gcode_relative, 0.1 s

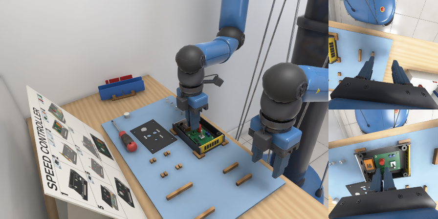R 416 -47 65, 0 0 -100, 0 100 0, 10. L 389 215 95, 0 0 -100, 0 100 0, 50. Camera 774 460 566, -37 -73 -57, -85 52 -10

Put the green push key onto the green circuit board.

T1 G91 G1 X0.5 Y0.0 Z-2.2 A0.0 B0.0 C0.0 S0.0
